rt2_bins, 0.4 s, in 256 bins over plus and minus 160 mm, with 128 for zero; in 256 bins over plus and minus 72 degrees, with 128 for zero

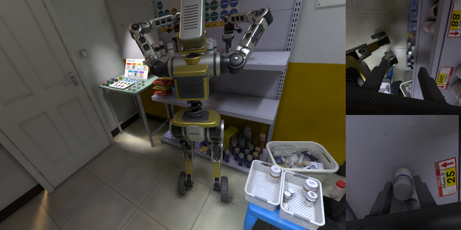R 475 -197 1133, 0 0 -100, -94 35 0, 39. L 340 135 1202, 0 0 -100, 85 -53 0, 57. Base. Camera -890 -162 1448, 79 29 -53, 25 -96 -15

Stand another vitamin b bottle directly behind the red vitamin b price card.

0 121 132 169 128 128 135 164 128 128 128 128 128 128 122 128 128 128
